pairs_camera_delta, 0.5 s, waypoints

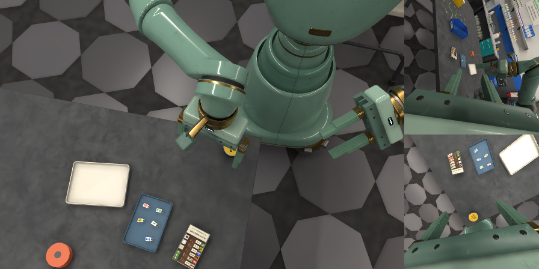R 16 29 786, -8 53 85, -89 -42 18, 110. L 248 16 735, -86 49 17, -50 -70 -50, 45. Camera 1747, 0 -40 -92

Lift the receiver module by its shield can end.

R: position x=+0 y=+50 z=+117 rotation rx=+0.1 ry=+0.0 rz=+0.0 | L: position x=+1 y=+1 z=+0 rotation rx=-0.1 ry=+0.0 rz=+0.1
